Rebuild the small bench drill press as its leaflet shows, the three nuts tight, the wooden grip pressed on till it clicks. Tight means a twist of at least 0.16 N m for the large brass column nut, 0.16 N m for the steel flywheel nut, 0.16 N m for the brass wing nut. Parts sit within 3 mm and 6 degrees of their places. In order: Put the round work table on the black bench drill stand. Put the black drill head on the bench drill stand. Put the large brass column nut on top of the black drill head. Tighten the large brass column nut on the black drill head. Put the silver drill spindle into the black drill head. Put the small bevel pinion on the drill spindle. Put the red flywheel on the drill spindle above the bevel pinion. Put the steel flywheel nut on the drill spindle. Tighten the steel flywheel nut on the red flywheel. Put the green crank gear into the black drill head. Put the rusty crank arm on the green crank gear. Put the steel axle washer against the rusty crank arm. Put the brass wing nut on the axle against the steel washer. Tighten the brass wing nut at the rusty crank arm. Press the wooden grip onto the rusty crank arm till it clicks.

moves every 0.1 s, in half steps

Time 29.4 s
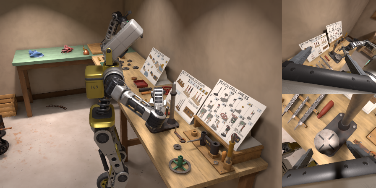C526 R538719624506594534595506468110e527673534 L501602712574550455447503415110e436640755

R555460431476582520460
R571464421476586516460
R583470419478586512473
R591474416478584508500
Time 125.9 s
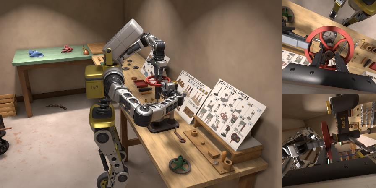C526 R540660615466500594501600500015e510656511 L535657630501600500443500582039e516609700

L500500500498382500500
L500500500498382500500
L500500500500384500500e478468494
L500500500500384500500
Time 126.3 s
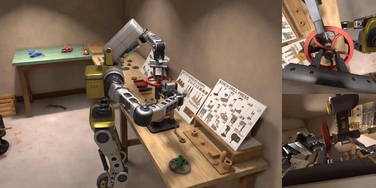C526 R540660615466500594501600500015e510655511 L535657630501600500400501508039e512602699

L500500500500382500500
L500500500498382500500e472464488
L500498500498384500500
L500498500500384500500
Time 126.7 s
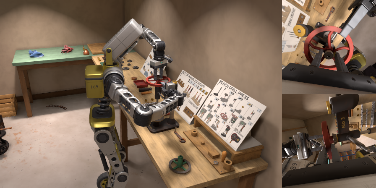C526 R540660615466500594501600500015e510655511 L535656630500600500431500427039e506594696

L500500500500384500500e468466479
L500500500500382500500
L500500500500382500500
L500500500500384500500
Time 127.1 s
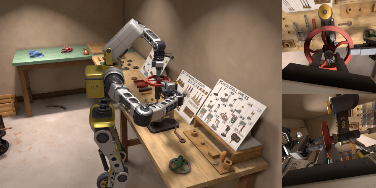C526 R540660615466500594501600500015e510655511 L535657630500600500513500401039e499587691

L500500500500384500500e459470467
L500500500500384500500e468478473
L500498500500384500500e488492490
L500500500498382500500e498498500
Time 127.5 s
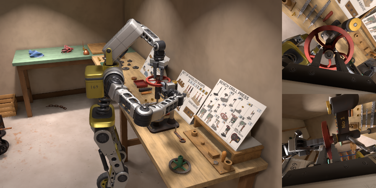C526 R540660615466500594501600500015e510656511 L535656630500600500585500448039e493583686

L500500500498390500500e492494492
L500500500500432500500
hold
hold
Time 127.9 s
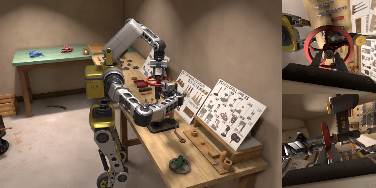C526 R540660615466500594501600500015e510655511 L535657630501600500599499486039e491582685

L500500500500500500500
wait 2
L500500502500500500461
hold
L500500500
hold
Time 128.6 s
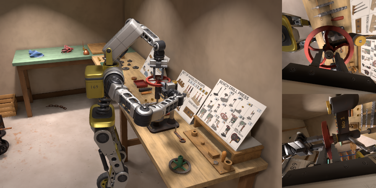C526 R540660615466500594501600500015e510655511 L535656630501600500599499487039e491582685

hold
hold
hold
hold
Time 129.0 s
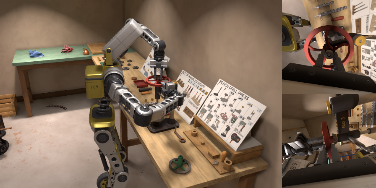C526 R540660615466500594501600500015e510655511 L535656630501600500599499487027e491582685

L500500500500508500500
L500500500500550500500
L500500500502594500500
L500500500500612500500
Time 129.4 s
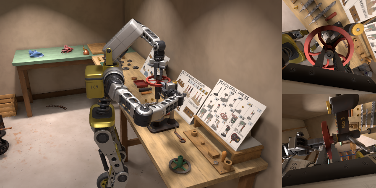C526 R540660615466500594501600500015e510655511 L535656630501600500582500443027e495584688

L500500500500614500500
L500500500500616500500
L500500500500616500500
L502500500500616500500
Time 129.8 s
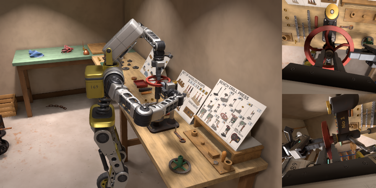C526 R540660615466500594501600500015e510655511 L535656630500600500508500400027e503591694

L502500500500616500500e526530518
L502502498500616500500
L502502498500616500500
L502502498498616500500
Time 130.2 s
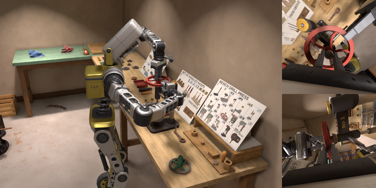C526 R540660615466500594501600500015e510656511 L535657630501600501428501430027e510599698

L500502498498616500500e522530512
L500502498500616500500
L500502498500616500500
L500502498500616502500
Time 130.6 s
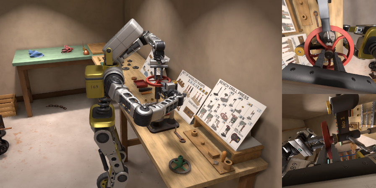C526 R540660615466500594501600500015e510655511 L535657630501600500401501511027e514606700

L500502498500616500500e516528502
L500502498500616500500
L500502498500616502500
L500502498500616502500
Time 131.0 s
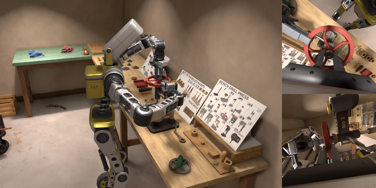C526 R540660615466500594501600500015e510656511 L535657630501600500445500583027e518613700

L498502498500616500500
L498502498500616500500e512524498
L498502498500618500500e504508498
L498502498500618500500e500502500
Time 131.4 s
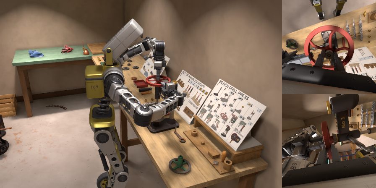C526 R540660615466500594501600500015e510656511 L535657630501600500529500596027e521617699

L498502500500608500500
L498502500500568500500
hold
L498502500500504502500
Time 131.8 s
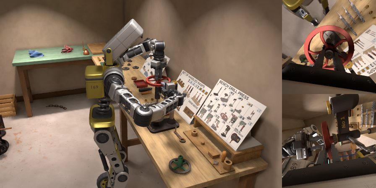C526 R540660615466500594501600500015e510656511 L535657630501600500565500576027e521619699

hold
hold
L498502500500500500514
L498502500500500500512
hold
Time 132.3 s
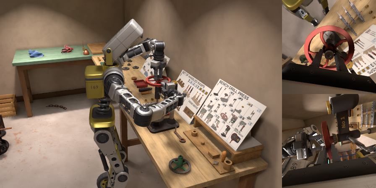C526 R540660615466500594501600500015e510656511 L535657630501600500565499576039e521619699

hold
L502500500500490500500
L502500500500450500500
L500498500500408500500e488472502
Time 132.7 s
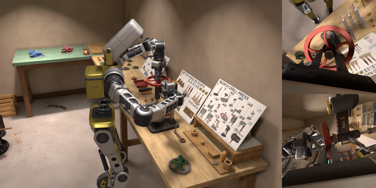C526 R540660615466500594501600500015e510656511 L535657630501600500544499590039e521618699

L500498500498388500500
L500500500498384500500
L500500500498384500500
L500500500500384500500e482468500
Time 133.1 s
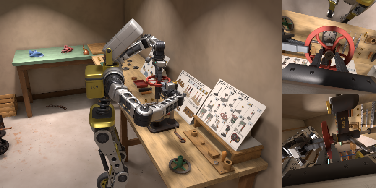C526 R540660615466500594501600500015e510656511 L535657630501600500459501591039e518612700

L500500500500384500500
L500500500498384500500
L500500500498384500500e480468498
L500500500500384500500
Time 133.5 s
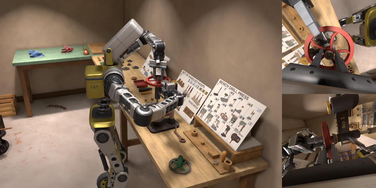C526 R540660615466500594501600500015e510656511 L535657630501600500404501526039e514605699

L500498500500384500500
L500498500498384500500
L500500500498384500500e472464490
L500500500500384500500
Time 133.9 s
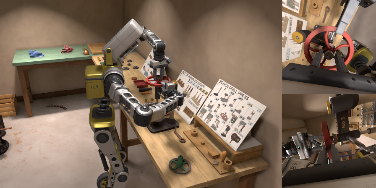C526 R540660615466500594501600500015e510656511 L535657630501600500418500442039e509598698

L500500500500384500500
L500500500500384500500
L500500500500384500500e468466481
L500500500500384500500
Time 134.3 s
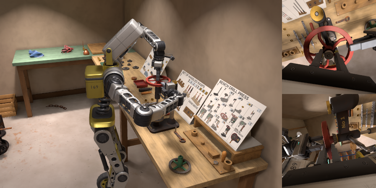C526 R540660615466500594501600500015e510656511 L535657630500600500493500400039e503591694

L500500500498384500500
L500498500498384500500
L500500500500384500500e461468467
L500500500500384500500e472478472
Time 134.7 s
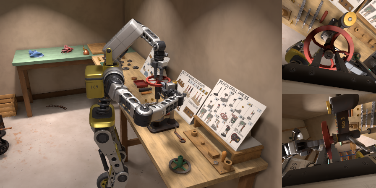C526 R540660615466500594501600500015e510655511 L535657630501600500573499431039e495584688

L500500500500384500500e488490488
L500500502500392500500
L500500500500434500500e490494488
L498500500500478500500
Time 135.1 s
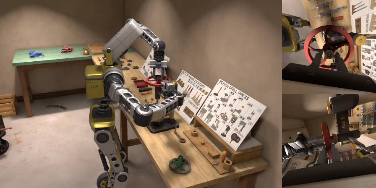C526 R540660615466500594501600500015e510655511 L535657630501600500599499487039e492582685

hold
L500500500500500500500
hold
L500500500500500500461
hold
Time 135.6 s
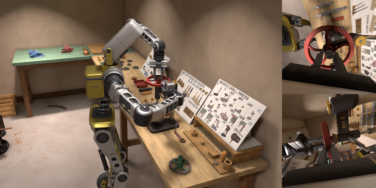C526 R540660615466500594501600500015e510656511 L535657630501600500599499487027e492582685

hold
hold
L500500500500508500500
L500500500500550500500
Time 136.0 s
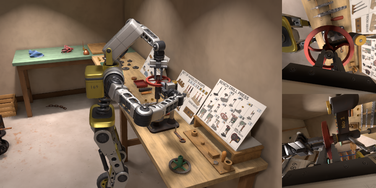C526 R540660615466500594501600500015e510656511 L535657630501600500598499480026e492582685

L500500500500594500500
L500500500500612500500
L500500500500616500500
L502500500500616500500
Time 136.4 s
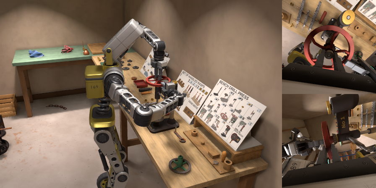C526 R540660615466500594501600500015e510656511 L535657630500600500550500413026e500588692

L502500500500616500500e530530521
L502500500500616500500
L502500500500616500500
L502500498500616500500
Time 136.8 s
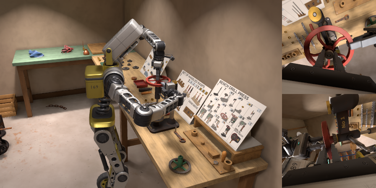C526 R540660615466500594501600500015e510656511 L535657630500600500465501406026e507595696

L502500498500616500500e524530514
L502500498498616500500
L502500498498616500500
L502500498500616500500
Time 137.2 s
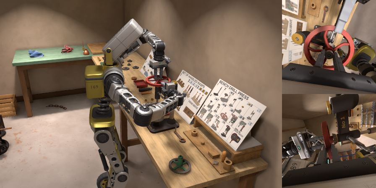C526 R540660615466500594500600500015e510655511 L535657630501600501405501467026e512603699

L500500498500616500500e518530506
L500500498498618500500
L500500498500618500500
L500500498500616500500e518528498
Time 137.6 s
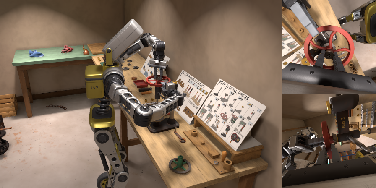C526 R540660615466500594501600500015e510656511 L535657630501600500415501553026e517610700

L500500498500616502500
L500500498500616500500
L498500498500618500500e512524498
L498502498500618500500
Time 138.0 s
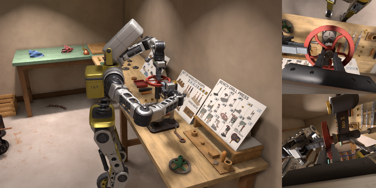C526 R540660615466500594501600500015e510656511 L535657630501600500487500599026e520616700

L498502498500616500500e506512500
L498502498500616502500e502504500
L498502500500610502500
L498500500500568500500
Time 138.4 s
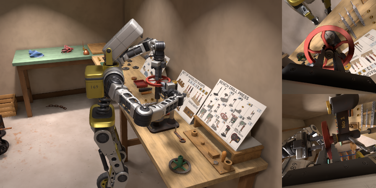C526 R540660615466500594501600500015e510656511 L535657630501600500563499578026e521619699

L498500500500524500500
hold
hold
L498500500500500500515
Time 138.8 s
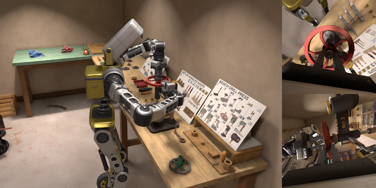C526 R540660615466500594501600500015e510656511 L535657630501600500566499575032e522619699

L498500500500500500513
L500500500500492500500
L502500500500452500500
L500500500498410500500e488476504
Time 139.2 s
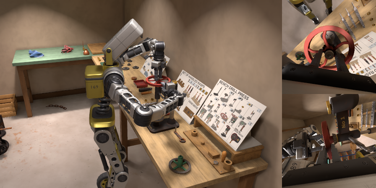C526 R540660615466500594501600500015e510656511 L535657630501600500546499589041e521619699

L500500500498390500500
L500500500500386500500
L502500500500386500500e486472502
L500500500498388500500
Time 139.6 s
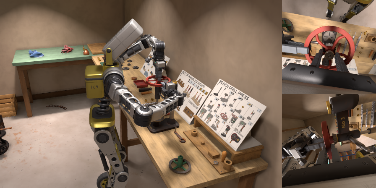C526 R540660615466500594501600500015e510656511 L535657630501600500463500593039e518612699

L500500502498388500500
L500500502498388500500e482468498
L500500500498386500500
L500498500500386500500
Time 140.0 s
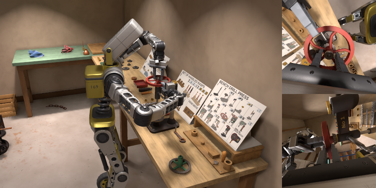C526 R540660615466500594501600500015e510655511 L535657630501600500405501533039e514606700

L500500500500388500500
L500500500500388500500e476466492
L500500500498388500500
L500498498498388500500
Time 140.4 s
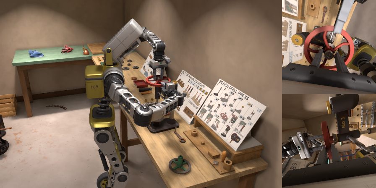C526 R540660615466500594501600500015e510655511 L535657630501600500413500450039e510599698

L500500500500388500500e472466486
L500500500500386500500
L500500500500386500500
L500500500500388500500
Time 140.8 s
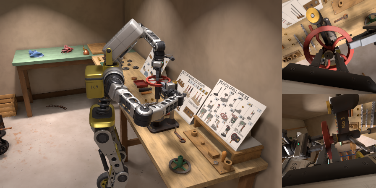C526 R540660615466500594501600500015e510656511 L535657630500600500481500402039e504592695

L500500500500388500500e466466477
L500500500500388500500
L500498500500388500500
L500498500498388500500
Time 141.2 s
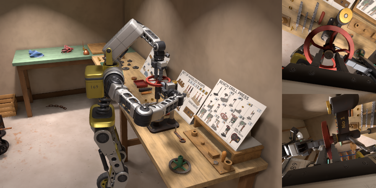C526 R540660615466500594501600500015e510655511 L535657630500600500562500421039e497585689

L500500500500388500500e474482478
L500500500500394500500e492494492
L500500500500434500500
L500500500500478500500
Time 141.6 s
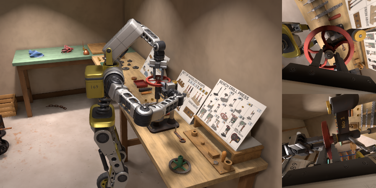C526 R540660615466500594501600500015e510655511 L535657630501600500596499471039e493583686

L500500500
hold
L500500500500500500461
hold
hold
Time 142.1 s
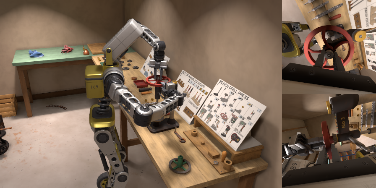C526 R540660615466500594501600500015e510655511 L535657630501600500596499472027e493583686

hold
L500500500500508500500
L500500500500548500500
L500502500500588500500
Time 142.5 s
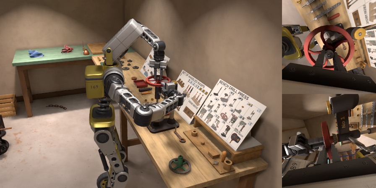C526 R540660615466500594501600500015e510655511 L535657630501600500590499457026e495584688

L500502500500606500500
L500502500500610500500
L502502500500610500500
L502502500500610500500
